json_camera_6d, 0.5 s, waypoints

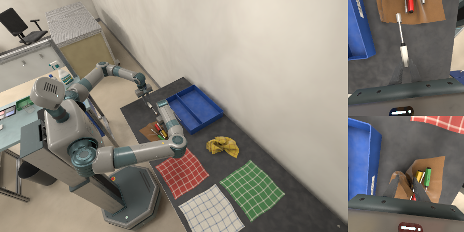R -38 94 1368, 14 63 77, -80 53 -29, 46. L -218 -109 1507, 13 63 76, -83 49 -26, 21. Base. Camera 1150, -13 -63 -77
{"right": {"position": [-0.038, 0.094, 1.368], "rotation": [0.587, 0.573, -0.572, -0.798, 0.529, -0.289], "gripper": 0.046}, "left": {"position": [-0.218, -0.109, 1.507], "rotation": [0.544, 0.597, -0.590, -0.828, 0.495, -0.264], "gripper": 0.021}, "base": [0.000, 0.000, 0.000]}

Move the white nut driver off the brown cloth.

{"right": {"position": [0.006, 0.118, 1.298], "rotation": [0.507, 0.621, -0.597, -0.851, 0.472, -0.231], "gripper": 0.049}, "left": {"position": [-0.242, -0.118, 1.584], "rotation": [0.501, 0.620, -0.603, -0.854, 0.466, -0.231], "gripper": 0.000}, "base": [0.000, 0.000, 0.000]}
